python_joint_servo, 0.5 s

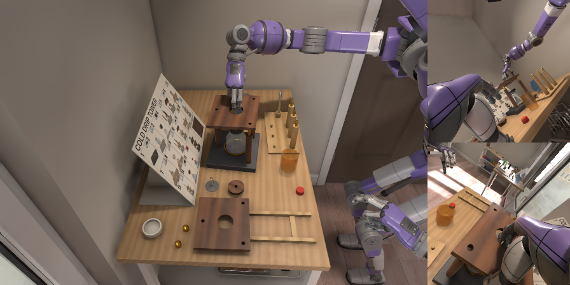R joints 115 22 -64 46 102 -85 -60, 649 -109 206, 0 0 -100, 12 99 0, 60, tips 16 8 125, 23 82 125, 7 83 125, -10 43 56. L joints -15 19 43 122 129 -65 -88, 294 283 95, 58 -53 -62, -46 42 -78, 73, tips 15 -3 125, 24 -91 126, 6 -90 125, -10 -40 66. Torso joints 362. Base. Camera 644 781 827, 9 -73 -68, -100 -7 -5
right.servo_j([2.012, 0.390, -1.118, 0.809, 1.774, -1.479, -1.055])
right.gripper.move(0.060)
right.move_thumb(0.016, 0.008, 0.125)
right.move_index(0.023, 0.082, 0.125)
right.move_middle(0.007, 0.083, 0.125)
right.move_ring(-0.010, 0.043, 0.056)
left.servo_j([-0.266, 0.337, 0.751, 2.121, 2.255, -1.127, -1.534])
left.gripper.move(0.073)
left.move_thumb(0.015, -0.003, 0.125)
left.move_index(0.024, -0.091, 0.126)
left.move_middle(0.006, -0.090, 0.125)
left.move_ring(-0.010, -0.040, 0.066)
torso.move(0.362)
base.move(0.000, 0.000, 0.000)

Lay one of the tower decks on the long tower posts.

right.servo_j([1.987, 0.432, -1.147, 0.891, 1.792, -1.401, -1.040])
right.gripper.move(0.045)
right.move_thumb(0.016, 0.029, 0.123)
right.move_index(0.022, 0.072, 0.125)
right.move_middle(0.006, 0.072, 0.123)
